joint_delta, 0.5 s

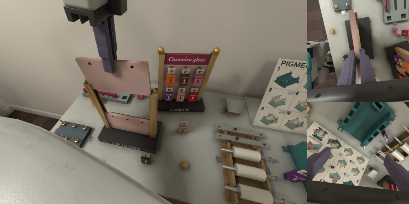R joints 105 71 -80 75 99 -97 -39, 509 -480 329, 28 19 -94, -70 71 -7, 128. L joints 136 55 -105 114 121 -106 -17, 348 269 360, -3 10 -99, 97 25 0, 10. Torso joints 390. Base. Head 28 49. Camera 139 37 556, 58 31 -75, 47 -88 0

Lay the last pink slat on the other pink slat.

R499501500502500501501500 L469465466530467539534490 B500500500
